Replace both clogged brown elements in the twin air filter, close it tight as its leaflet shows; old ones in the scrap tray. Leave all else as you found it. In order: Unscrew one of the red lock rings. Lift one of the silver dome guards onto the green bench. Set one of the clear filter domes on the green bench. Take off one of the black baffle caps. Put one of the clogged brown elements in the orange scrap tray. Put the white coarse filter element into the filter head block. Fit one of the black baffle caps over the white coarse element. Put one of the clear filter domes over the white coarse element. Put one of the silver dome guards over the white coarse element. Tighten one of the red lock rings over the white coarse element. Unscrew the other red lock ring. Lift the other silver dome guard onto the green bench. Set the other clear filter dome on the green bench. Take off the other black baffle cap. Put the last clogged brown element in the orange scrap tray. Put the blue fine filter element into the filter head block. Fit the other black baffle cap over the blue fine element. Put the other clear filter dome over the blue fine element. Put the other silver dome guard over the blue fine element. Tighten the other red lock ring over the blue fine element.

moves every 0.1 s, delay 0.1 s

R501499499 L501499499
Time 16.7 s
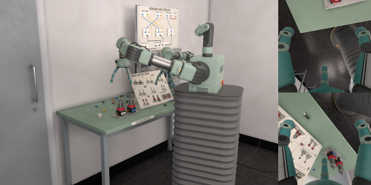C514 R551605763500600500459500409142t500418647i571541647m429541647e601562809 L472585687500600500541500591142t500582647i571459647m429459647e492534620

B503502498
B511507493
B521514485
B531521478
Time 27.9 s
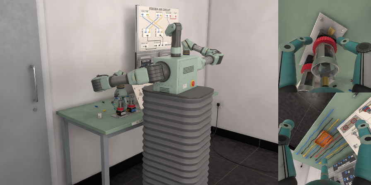C514 R597592814500600500417500556142t500418647i571541647m429541647e650557774 L463644722500600500400500498065t500540646i535480647m465480647e435583658

L500499499500580500500
L500499498500580500500
L500499498500581500500
L500498498500581500500
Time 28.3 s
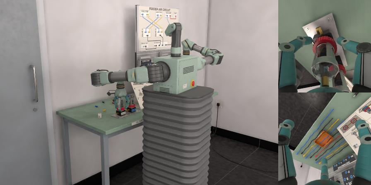C514 R597592814500600500417500556142t500418647i571541647m429541647e650557774 L463644722500600500435500576065t500540646i535480647m465480646e434575659

L501498499500581500500
L501498499500580500500
L500499499500580500500
L500499498500580500500
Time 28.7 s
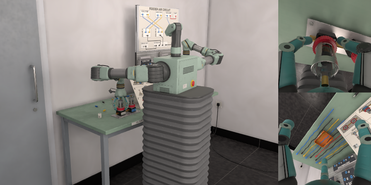C514 R597592814500600500417500556142t500418647i571541647m429541647e650557774 L463644722500600500518500598065t500540646i535480647m465480646e434567660

L500499498500581500500
L500499499500580500500e502488505
L500499499500579500500
L500499499500578500500
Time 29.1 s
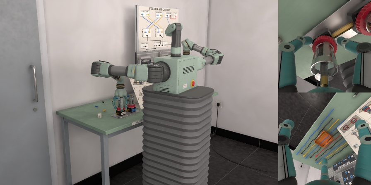C514 R597592814500600500417500556142t500418647i571541647m429541647e650557774 L463644722500600500582500557065t500540646i535480647m465480646e435563661

L500498499500579500500
L500498499500580500500
L501499499500579500500t500498500i498502500m502501500
L501499498500561500500t500495500i495503500m504502500
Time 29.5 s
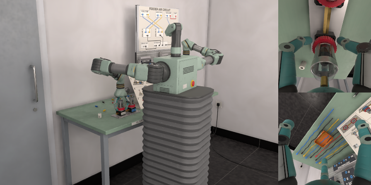C514 R597592814500600500417500556142t500418647i571541647m429541647e650557774 L463644722500600500593500464064t500540646i535480647m465480646e436557663

L500499498
L500498498500516500500t500495500i495502500m504502500
Lt500495500i499500500m504502500
Lt500501500m504502500
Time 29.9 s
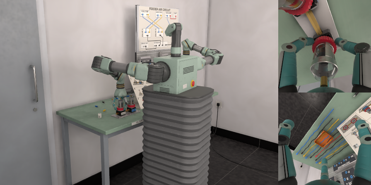C514 R597592814500600500417500556142t500418647i571541647m429541647e650557774 L463644722500600500577500436055t500535647i531481647m469482647e436555664

L500499498500500500500t500497499i495504498m504502499
Lt500486495i480513492m517510493
Lt500475491i469519485m529517486
Lt500472489i465521481m533519482
L501498499500498500500t500473489i466520482m532518483
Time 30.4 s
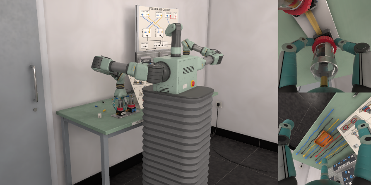C514 R597592814500600500417500556142t500418647i571541647m429541647e650557774 L463644722500600500577500436051t500533646i529482646m472484646e436555664

L501498499500480500500t500475490i468520483m530517484
L501498499500456500500t500476490i469519484m529517485
L501498499500435500500t500477491i470519485m528516486e497515496
L500498499500424500500i471518485
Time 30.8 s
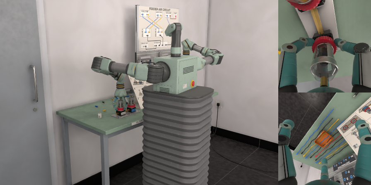C514 R597592814500600500417500556142t500418647i571541647m429541647e650557774 L463644722500600500595500468051t500533646i530482646m472483646e436557663

L500498499500421500500i471518486m527516487
L500498499500420500500
L500498499500419501500
L500498498500419500500
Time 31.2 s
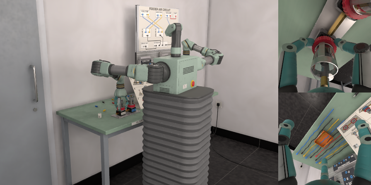C514 R597592814500600500417500556142t500418647i571541647m429541647e650557774 L463644722500600500586500552051t500533646i530482646m472484646e435563662

L500498498500419500500e498522494
L500498498500419500500t500478491m526515487
L500498498500419500500
L500498498500419500500
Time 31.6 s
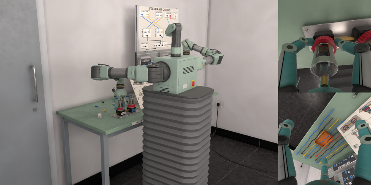C514 R597592814500600500417500556142t500418647i571541647m429541647e650557774 L463644722500600500514500599051t500533646i530482646m472484646e434570660

L500498498500419500500
L500498498500419500500t500477491m528515487
L500498498500419500500
L500498498500419500500
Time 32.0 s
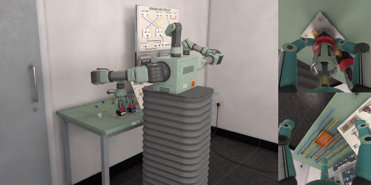C514 R597592814500600500417500556142t500418647i571541647m429541647e650557774 L463644723500600500432500573051t500533646i529482646m471484646e434577658

L500498498500419500500e504527497
L500498497500419500500
L500498497500419500500
L500498497500419500500
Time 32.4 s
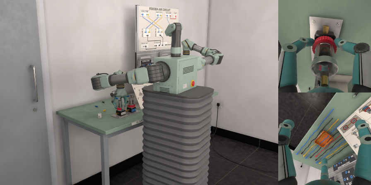C514 R597592814500600500417500556142t500418647i571541647m429541647e650557774 L463644723500600500400500493051t500533646i529482646m471484646e436585657

L501498498500419500500
L501498498500421500500
L501498498500439500500
hold
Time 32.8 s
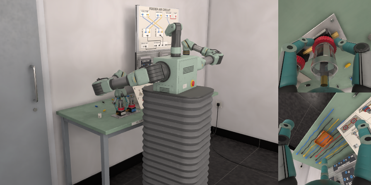C514 R597592814500600500417500556142t500418647i571541647m429541647e650557774 L463644722500600500433500426051t500533646i529482646m471483646e437591657

L501498498500484500500
hold
L501498498500499500500
hold
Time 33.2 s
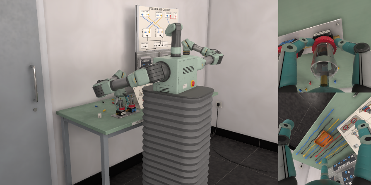C514 R597592814500600500417500556142t500418647i571541647m429541647e650557774 L463644722500600500452500413051t500533646i529481646m471483646e438594657

Lt500486495i482512493m518510493
Lt500498499i497502499m503502499
Lt500501500i501500500m499499500
Lt500502500i502499500m498499500
Lt500503500i502499500m498499500
Lt500504500i503499500m498499500
Lt500503500m498499500
Li502499500
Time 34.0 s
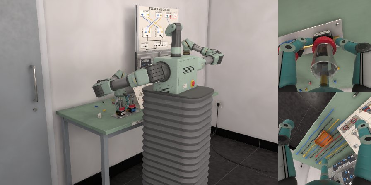C514 R597592814500600500417500556142t500418647i571541647m429541647e650557774 L463643722500600500451500413060t500538646i533479647m467481646e438594657

L500499499500510500500t500501500m498499500
L500499499500532500500i501500500e495484502
L500499499500555500500t500501500
L500499499500571500500i501501500
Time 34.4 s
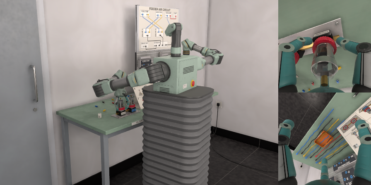C514 R597592814500600500417500556142t500418647i571541647m429541647e650557774 L463644722500600500437500423063t500539646i534479647m466480646e437590657

L501499498500578500500t500501501
L500498498500580500500
L500498498500580500500
L500498499500580500500
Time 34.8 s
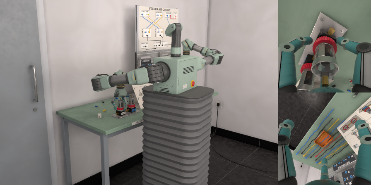C514 R597592814500600500417500556142t500418647i571541647m429541647e650557774 L463644722500600500400500496064t500540647i535480647m465480646e435581658

L500499499500580500500
L501499499500581500500
L500499498500581500500
L500498498500581500500
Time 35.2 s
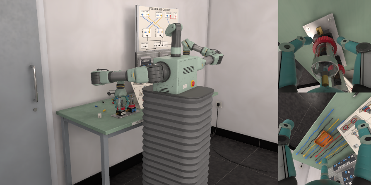C514 R597592814500600500417500556142t500418647i571541647m429541647e650557774 L463644722499600500426500567064t500540647i535480647m465480646e434575659

L500498498500580500500
L500498499500580500500
L501499499500580500500
L501499499500581500500
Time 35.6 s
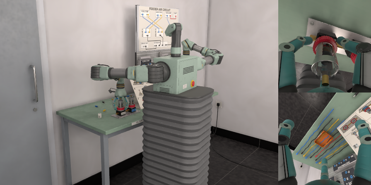C514 R597592814500600500417500556142t500418647i571541647m429541647e650557774 L463644722500600500516500599064t500540647i535480647m465480646e434566661

L500499499500580500500e502488505
L500499498500579500500
L500499498500578500500
L500499498500579500500
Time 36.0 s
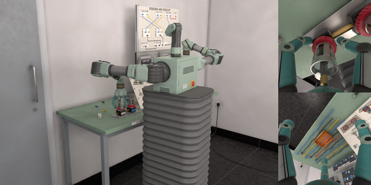C514 R597592814500600500417500556142t500418647i571541647m429541647e650557774 L463644722500600500580500559064t500540647i535480647m465480646e435562662

L500498499500580500500
L500498499500580500500
L500498499500573500500t500494500i496502500m504502500
L500499498500551500500
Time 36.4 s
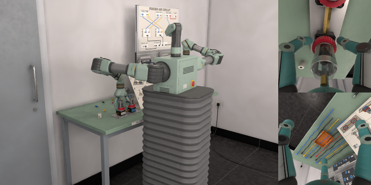C514 R597592814500600500417500556142t500418647i571541647m429541647e650557774 L463644722500600500597500476064t500540647i535480647m465480646e436557663

L500499498500528500500t500494500i496502500m504502500
Lt500498500i496503500m504502500
Lt500500499i500501500m501500500
Lt500491497i490506497m510506497
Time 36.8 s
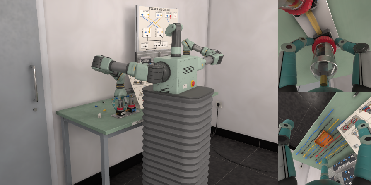C514 R597592814500600500417500556142t500418647i571541647m429541647e650557774 L463644722500600500577500436055t500535647i531481647m469482647e436554664

Lt500480493i477514490m523513491
Lt500471488i466520481m533519482
L500498499500492500500t500471488i466520481m533519482
L500498499500470500500t500473489i467519483m532518483
L500498499500447500500t500475489i469518484m530517484e497513496
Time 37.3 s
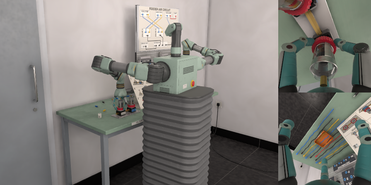C514 R597592814500600500417500556142t500418647i571541647m429541647e650557774 L463644722500600500579500439051t500532646i530483646m471483646e436555664

L500498499500430500500t500476490i469517485m529517485
L500498499500423500500i470516486m528516486
L500498499500420500500t500476491
L500498499500419501500
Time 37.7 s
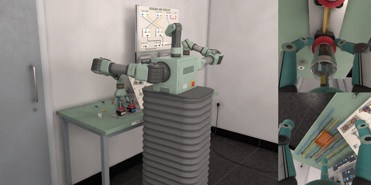C514 R597592814500600500417500556142t500418647i571541647m429541647e650557774 L464644722501600500600499508051t500532646i530483646m471483646e435560662

L499498499500419501500
L499498498500419500500
L499498498500419500500
L499498498500419500500t500477491i471515487m527515487e499524495
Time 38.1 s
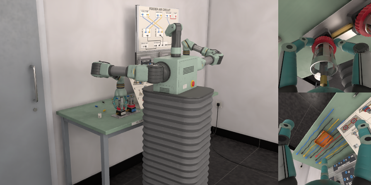C514 R597592814500600500417500556142t500418647i571541647m429541647e650557774 L464644723500600500557500582051t500533646i530483646m471483646e434566661

L500498498500419500500
L500498497500419500500
L500498497500419500500i472515487
L500498497500419500500
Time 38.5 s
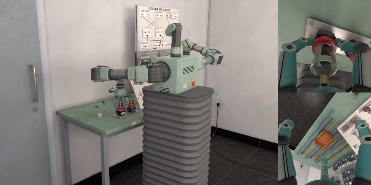C514 R597592814500600500417500556142t500418647i571541647m429541647e650557774 L463644723500600500472500596051t500533646i530483646m471484646e434573659

L500498497500419500500
L500498497500419500500
L501498497499419500500
L501498497499419499500
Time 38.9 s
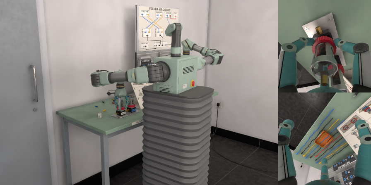C514 R597592814500600500417500556142t500418647i571541647m429541647e650557774 L463643723500600501408499539051t500533646i530483646m470484646e435581658

L501498497500419499500
L501498497500419500500
L501498497500419500500
L502498498500427500500e509526502
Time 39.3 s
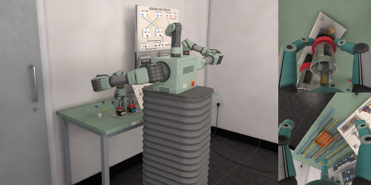C514 R597592814500600500417500556142t500418647i571541647m429541647e650557774 L463643722500600500412500453051t500532646i530482646m471483646e436588657

L502498498500449500500
Lt500479492m527515487
L501498498500490500500
hold
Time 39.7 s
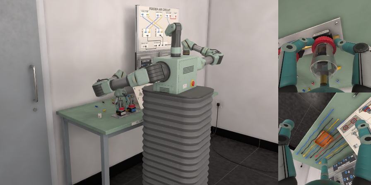C514 R597592814500600500417500556142t500418647i571541647m429541647e650557774 L463643722500600500450500414051t500532646i530482646m471483646e438593657

hold
Lt500480493i475514489m525513489
Lt500491497i488507496m512506496
Lt500501500i500500501m500500501
Lt500502500i501499500m499499500
Lt500503500i502499500m498499500
L501499499t500503500i503498500m498499500
Lt500505500i504498500m497498500
